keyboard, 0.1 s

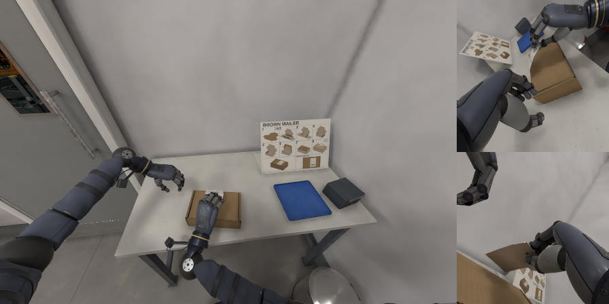R -59 527 352, 34 35 87, 0 -93 38, 0, tips 15 42 124, 22 54 125, 4 52 126, -12 48 121, -28 50 109. L -234 534 400, 13 99 1, -99 13 -11, 36, tips 15 -22 124, 21 -72 125, 4 -72 125, -12 -73 121, -27 -75 109. Base. Camera 1458, 0 64 77, 100 0 0

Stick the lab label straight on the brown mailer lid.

R> a1 f4 l2 L> d17 f3 e1 j1
